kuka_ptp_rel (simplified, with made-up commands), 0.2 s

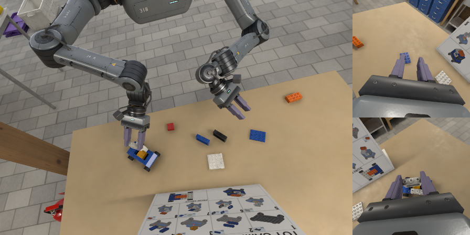R joints 93 27 -105 95 -84 -47 10, 625 -218 165, 66 -37 -65, -48 -88 0, 47. L joints 39 28 -48 105 -31 -106 -72, 590 223 157, 62 54 -57, 66 -75 0, 34. Torso joints 336. Camera 899 2 785, -49 -5 -87, 17 97 -15

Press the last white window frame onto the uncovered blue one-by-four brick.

R: PTP_REL {A1 1.41, A2 -4.21, A3 -6.81, A4 -4.65, A5 0.48, A6 3.63, A7 7.89}
R: GRIP(36.9)
L: PTP_REL {A1 -0.02, A2 -0.03, A3 -0.06, A4 0.00, A5 0.01, A6 -0.02, A7 0.06}
